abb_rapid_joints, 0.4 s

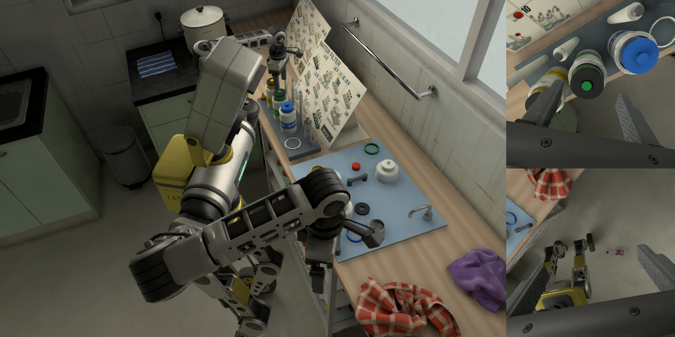R joints -16 138 44 92 -42 102 -146, 368 -270 479, 0 0 -100, 0 -100 0, 110. L joints 72 137 -83 97 -78 83 -49, 65 640 222, 0 0 -100, -15 -99 0, 66. Torso joints 446. Base. Camera 412 -639 1158, -26 63 -74, 96 26 -12
T_ROB_R: MoveAbsJ [-16.3,137.9,43.6,92.4,-42.5,102.2,-146.5], vmax, fine, tool0;
T_ROB_R: g_MoveTo 110.0;
T_ROB_L: MoveAbsJ [72.1,136.8,-83.0,96.7,-77.6,83.0,-48.7], vmax, fine, tool0;
T_ROB_L: g_MoveTo 66.3;
Set_torso [445.9];
Set_base [0.0,0.0,0.0];

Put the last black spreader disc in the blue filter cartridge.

T_ROB_L: MoveAbsJ [68.8,131.9,-72.9,104.8,-76.2,87.1,-34.0], vmax, fine, tool0;
